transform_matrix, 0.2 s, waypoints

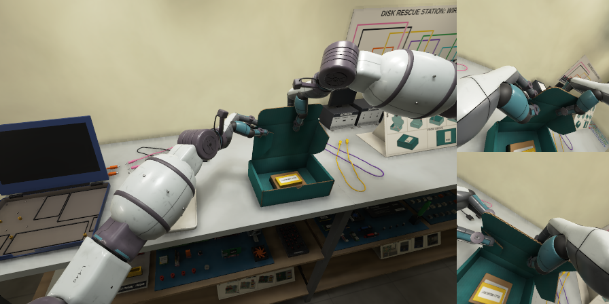R 858 -28 217, 2 0 -100, 100 -3 2, 0, tips 21 44 153, 32 61 154, 5 62 152. L 855 90 209, -1 -94 -33, -100 1 0, 2, tips 24 -45 151, 34 -65 153, 6 -69 154. Base. Camera 249 325 586, 80 -16 -58, -21 -98 -2
right matrix: 0.027 1.000 0.016 0.858 1.000 -0.027 0.001 -0.028 0.001 0.016 -1.000 0.217; gripper: 0.000; thumb: 0.021 0.044 0.153; index: 0.032 0.061 0.154; middle: 0.005 0.062 0.152
left matrix: -0.006 -1.000 -0.008 0.855 -0.334 0.009 -0.943 0.090 0.943 -0.003 -0.334 0.209; gripper: 0.002; thumb: 0.024 -0.045 0.151; index: 0.034 -0.065 0.153; middle: 0.006 -0.069 0.154
base: 0.000 0.000 0.000

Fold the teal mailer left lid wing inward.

right matrix: 0.025 1.000 0.006 0.862 1.000 -0.025 -0.005 -0.029 -0.005 0.006 -1.000 0.202; thumb: 0.026 0.077 0.139; index: 0.029 0.043 0.145; middle: 0.007 0.056 0.149
left matrix: 0.002 -1.000 -0.013 0.858 -0.339 0.011 -0.941 0.090 0.941 0.007 -0.339 0.193; gripper: 0.000; thumb: 0.024 -0.065 0.143; index: 0.029 -0.048 0.145; middle: 0.006 -0.059 0.148
